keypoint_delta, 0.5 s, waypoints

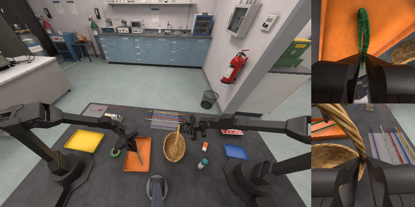R 144 569 359, -75 63 22, 19 -10 98, 9. L -117 634 251, 56 73 -41, 81 -36 46, 4. Camera 673, 0 69 72, 100 0 0

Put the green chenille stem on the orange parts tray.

R501501500500498504499500495 L494515493492508501498504506
